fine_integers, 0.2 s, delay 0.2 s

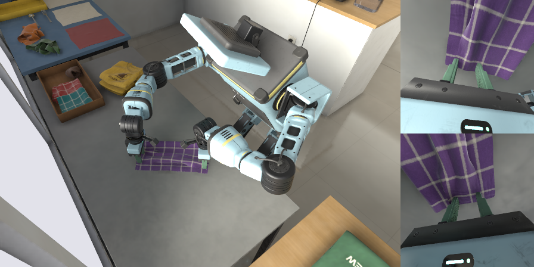R 632 -82 16, 0 -2 -100, 65 76 -1, 40. L 422 106 17, 0 1 -100, -66 -76 0, 40. Base. Camera 814 615 954, -38 -53 -76, -81 59 0
63173,-8205,1635,10792,29398,-257,3978,42157,10603,1749,-29378,10966,53,4028,0,0,0

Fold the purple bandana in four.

62524,-8840,4778,10782,29376,-121,2506,41570,9831,4862,-29359,10957,143,2630,-3,-6,0
